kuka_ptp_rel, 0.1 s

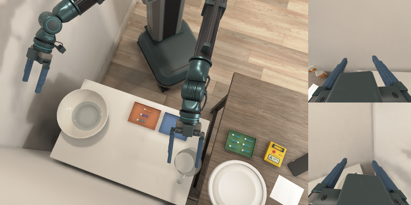R joints 73 68 61 30 -34 -15, 331 -845 386, 51 -71 -49, -86 -42 -29, 80. L joints -41 204 180 -18 -25 15, 824 -467 408, 77 -50 -40, -57 -82 -9, 80. Torso joints 834. Camera 785 -556 1203, -23 11 -97, 43 90 0

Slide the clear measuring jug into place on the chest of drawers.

L: PTP_REL {A1 0.03, A2 -0.1, A3 -0.1, A4 -0.02, A5 0.11, A6 0.01}
SET_torso({t1 -10.1})
